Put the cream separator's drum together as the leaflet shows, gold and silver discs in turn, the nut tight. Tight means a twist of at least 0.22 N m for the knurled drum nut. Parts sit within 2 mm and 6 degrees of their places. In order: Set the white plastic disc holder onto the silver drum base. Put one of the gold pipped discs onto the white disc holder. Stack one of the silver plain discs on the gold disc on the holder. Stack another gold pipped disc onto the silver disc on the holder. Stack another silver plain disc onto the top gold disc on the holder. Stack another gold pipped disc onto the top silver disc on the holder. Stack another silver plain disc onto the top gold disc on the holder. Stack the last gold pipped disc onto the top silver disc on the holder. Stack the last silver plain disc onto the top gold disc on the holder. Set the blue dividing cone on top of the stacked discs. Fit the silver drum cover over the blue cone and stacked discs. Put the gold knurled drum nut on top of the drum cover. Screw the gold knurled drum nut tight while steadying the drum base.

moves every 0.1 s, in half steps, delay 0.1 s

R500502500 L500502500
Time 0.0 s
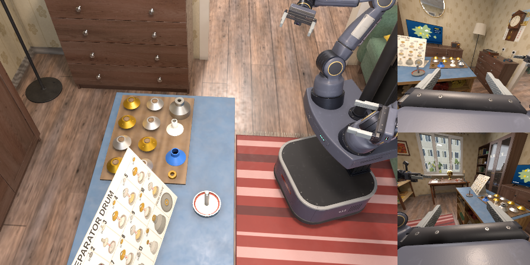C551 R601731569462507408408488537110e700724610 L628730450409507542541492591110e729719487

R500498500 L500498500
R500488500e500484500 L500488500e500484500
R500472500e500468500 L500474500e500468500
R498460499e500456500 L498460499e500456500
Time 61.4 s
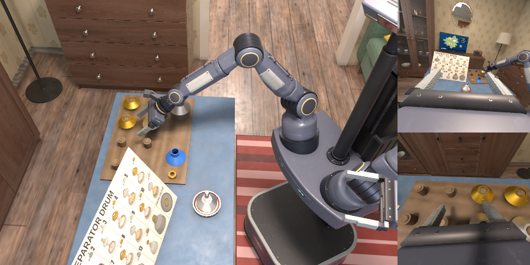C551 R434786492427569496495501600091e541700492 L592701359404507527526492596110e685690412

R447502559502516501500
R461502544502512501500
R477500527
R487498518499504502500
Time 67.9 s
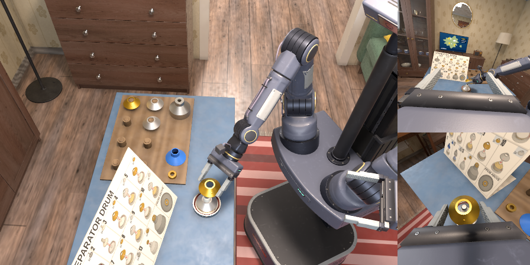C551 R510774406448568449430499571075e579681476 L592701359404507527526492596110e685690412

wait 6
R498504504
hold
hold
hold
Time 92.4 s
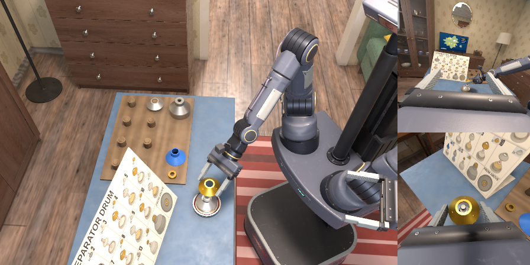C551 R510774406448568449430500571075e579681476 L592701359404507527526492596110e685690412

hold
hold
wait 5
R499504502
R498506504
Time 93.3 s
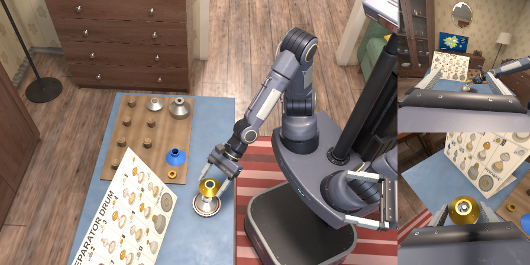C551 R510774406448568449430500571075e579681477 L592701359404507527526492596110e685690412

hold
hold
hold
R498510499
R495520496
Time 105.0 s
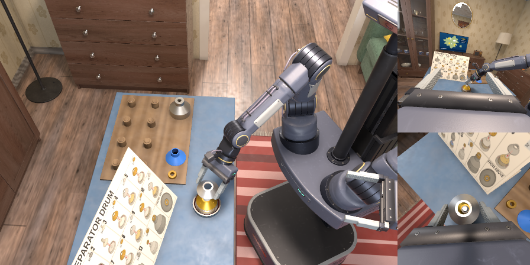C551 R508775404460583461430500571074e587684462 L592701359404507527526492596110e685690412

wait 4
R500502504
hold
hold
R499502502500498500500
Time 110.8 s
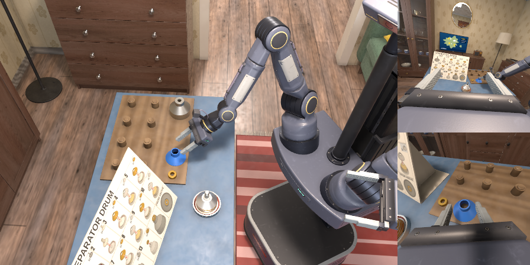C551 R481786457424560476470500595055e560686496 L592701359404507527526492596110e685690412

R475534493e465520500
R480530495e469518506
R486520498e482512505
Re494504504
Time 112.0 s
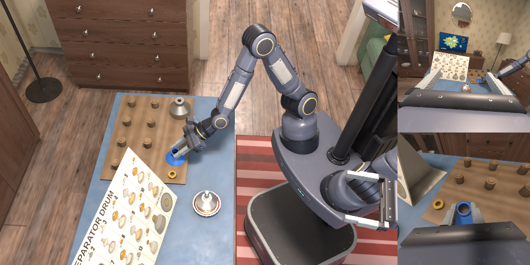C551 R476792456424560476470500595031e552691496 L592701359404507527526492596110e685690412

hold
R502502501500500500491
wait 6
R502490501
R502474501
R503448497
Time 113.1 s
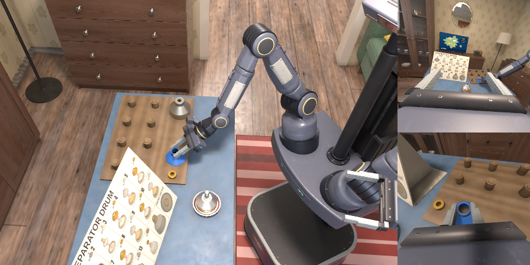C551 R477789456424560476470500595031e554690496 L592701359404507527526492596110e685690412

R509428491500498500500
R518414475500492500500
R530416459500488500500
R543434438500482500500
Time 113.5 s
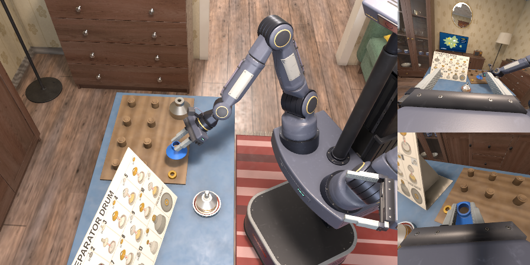C551 R480773451425560472465500594031e568682498 L592701359404507527526492596110e685690412

R555456422500478500500e562480480
R561478413500476500500e545486479
R563494410500474500500e529492480
R562504412500474500500e515496482
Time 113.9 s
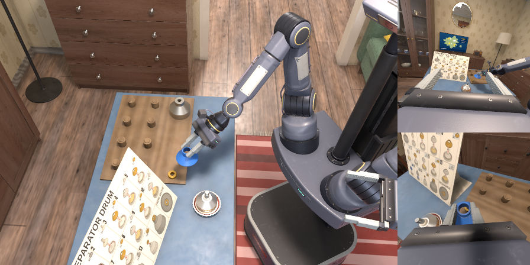C551 R492766433431560460450500587031e577679494 L592701359404507527526492596110e685690412

R563504410500474500500e510498483
R561504413500476500500e509498480
R559506417500476500500e508500477
R547506434497480501500e506500481
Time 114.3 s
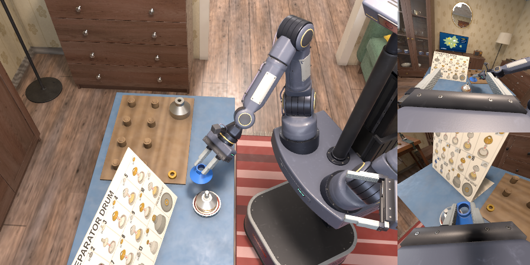C551 R505766415439561449436499577031e578679489 L592701359404507527526492596110e685690412

R534504454498484499500e506500487
R521504472500490500500
R514502484
R508504493500498500500
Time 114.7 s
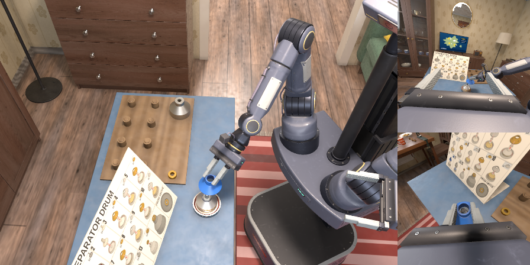C551 R511766407443560444430500571031e579679487 L592701359404507527526492596110e685690412

hold
hold
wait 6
R498506504
hold
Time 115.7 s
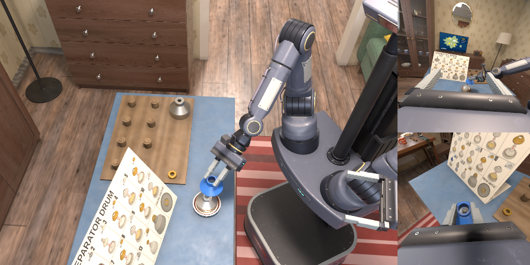C551 R511766407443560444430500571031e579679487 L592701359404507527526492596110e685690412

hold
R499506502
hold
R497506501
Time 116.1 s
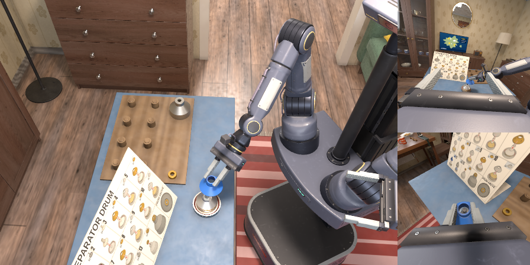C551 R511766407443560444430500571031e578679487 L592701359404507527526492596110e685690412

R492506494
R484510486
R482534485
R486556487
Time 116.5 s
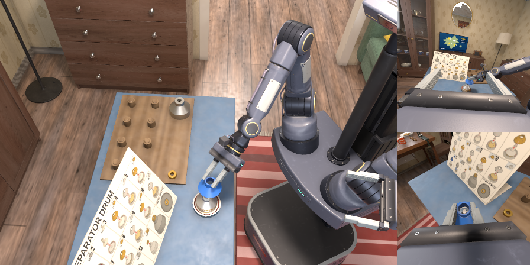C551 R508769405443561444430500571031e574681484 L592701359404507527526492596110e685690412

R492570494
R498568499
R501554503
R501538503
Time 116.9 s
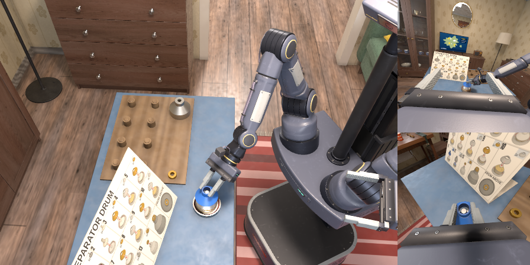C551 R507782404443560444430500571031e561687481 L592701359404507527526492596110e685690412

R502526501
R501520503500500500523
R501512503
hold
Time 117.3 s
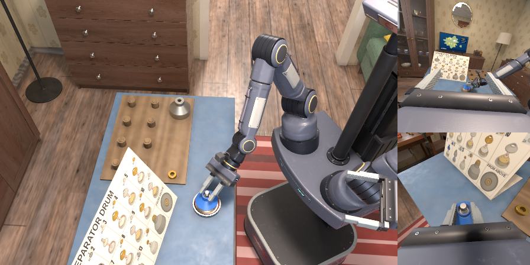C551 R507785404443560444430500571031e557689480 L592701359404507527526492596110e685690412

hold
hold
hold
hold
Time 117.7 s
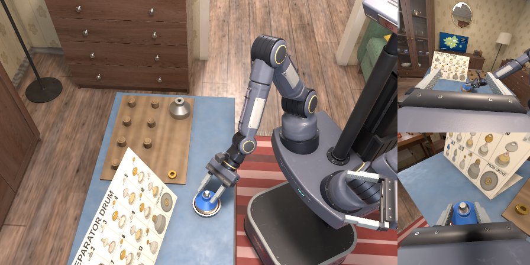C551 R507785404443560444430500571054e557689480 L592701359404507527526492596110e685690412

hold
hold
hold
R502500501
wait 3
R508496512
R516490523
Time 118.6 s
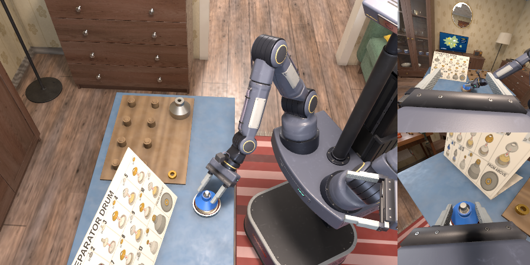C551 R507785404443560444430500571054e558688481 L592701359404507527526492596110e685690412

R524482548499504502500
R526478573500510500512
R512480595500518500500e553470563
R491488608500524500500e547478561
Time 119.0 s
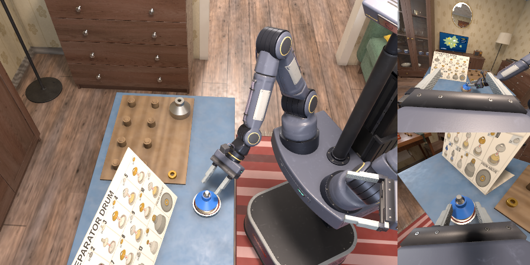C551 R512780418439560448435500576054e565684491 L592701359404507527526492596110e685690412

R476496616500528500500e539486559
R470500616500530500500
R468500615500532500500
R468500615500532500500
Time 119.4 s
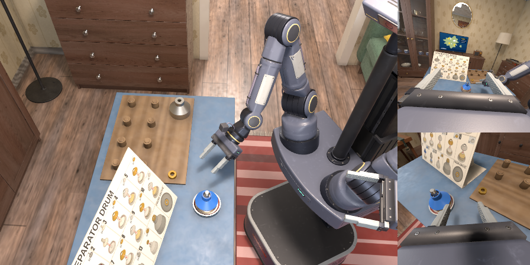C551 R507779439431560459449500586066e571682503 L592701359404507527526492596110e685690412

R469500618501532498500
R468500615501530498500
R470500616500530500500
R470502616500530500500
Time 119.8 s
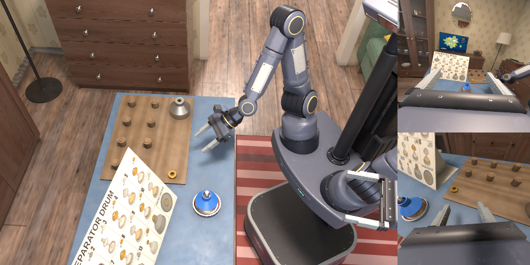C551 R499778466424561478472501596066e577681512 L592701359404507527526492596110e685690412

R471502614500530500500
R471502614502530501500
R472500617502532501500
R472500617500532500500
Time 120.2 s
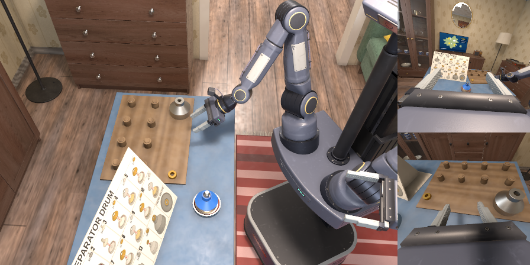C551 R493777489421561495493500600066e581681517 L592701359404507527526492596110e685690412

R472500615500530500500
R473502608500528500500
R478502587500524500500
R484504565502518501500
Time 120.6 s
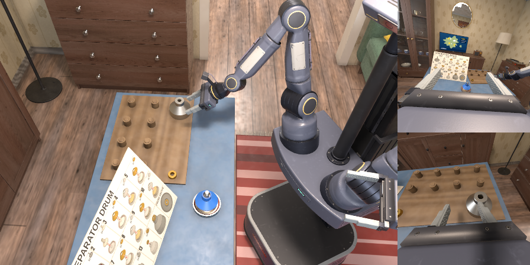C551 R487776510421561510513501599066e581682518 L592701359404507527526492596110e685690412

R490504542502512501500
R496504524
R499504513500504500500
hold
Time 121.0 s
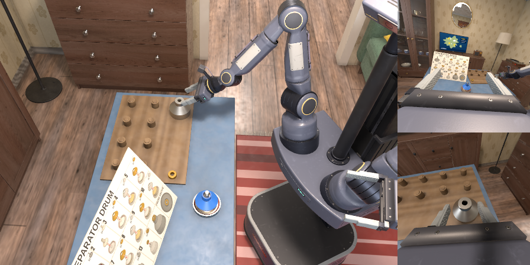C551 R486776516422561514518500598066e581682518 L592701359404507527526492596110e685690412

hold
hold
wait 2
R500508500
hold
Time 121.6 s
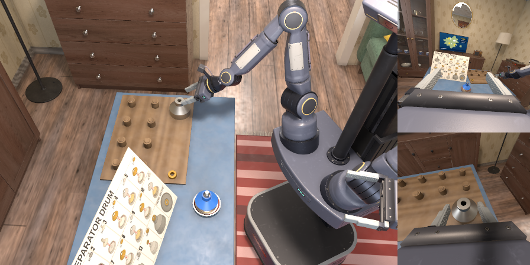C551 R486776516422561515519500598066e580682517 L592701359404507527526492596110e685690412

hold
hold
R492514503
R482524505
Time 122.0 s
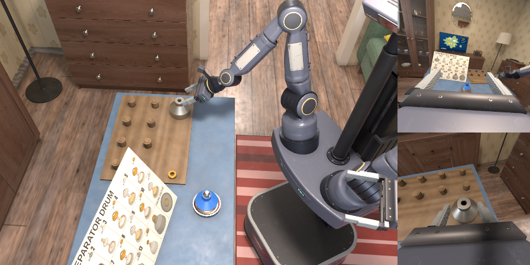C551 R486777516422561515519500598066e579682517 L592701359404507527526492596110e685690412

R473532506
R472534505
R476530505
R483522503
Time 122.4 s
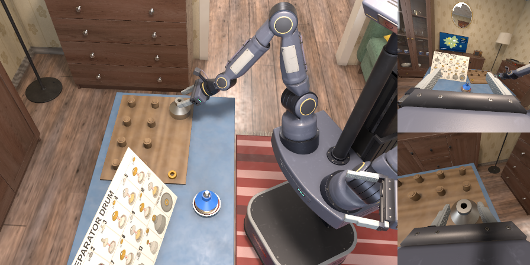C551 R480783517422561515519500598066e569684514 L592701359404507527526492596110e685690412

R492512503
hold
hold
R502504501500500500463
hold
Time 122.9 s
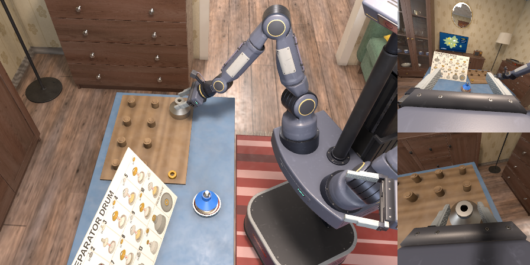C551 R479784517422561515519500598066e567685514 L592701359404507527526492596110e685690412

R499504502
hold
hold
R502502501
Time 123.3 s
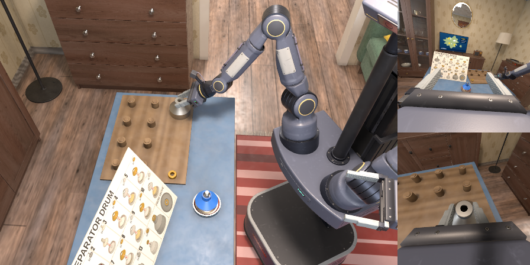C551 R478785517422561515519500598040e567685514 L592701359404507527526492596110e685690412

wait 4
R502500501
hold
hold
hold
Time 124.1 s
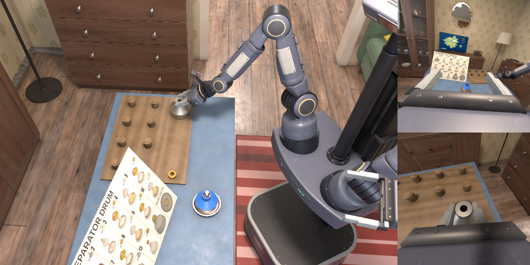C551 R479784517422561515519500598040e567685514 L592701359404507527526492596110e685690412

R501490503
R502474501
R502450496500498500500
R503432493502496501500
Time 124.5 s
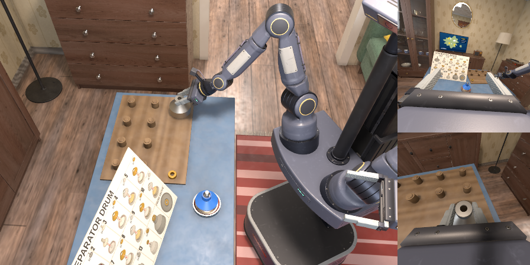C551 R479776517422561515518500598040e573683514 L592701359404507527526492596110e685690412

R506424476502492501500
R512434459500486500500
R516444441500480500500
R523460420500474500500
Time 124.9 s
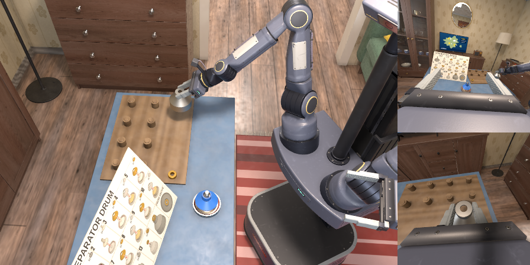C551 R481764510421561508510500599040e587682521 L592701359404507527526492596110e685690412

R527474396500466500500e534512542
R531488387500464500500
R531500387500462500500
R532506385500462500500
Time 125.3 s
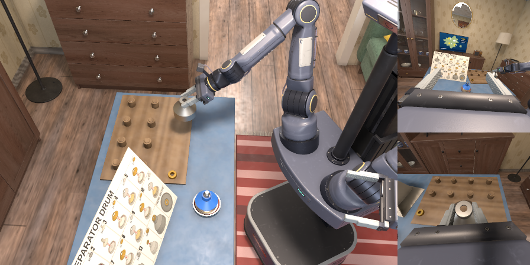C551 R488759485422561486482500598040e591683526 L592701359404507527526492596110e685690412

R533506383500462500500
R535504384500462500500
R533504388500462500500
R533506388499462502500
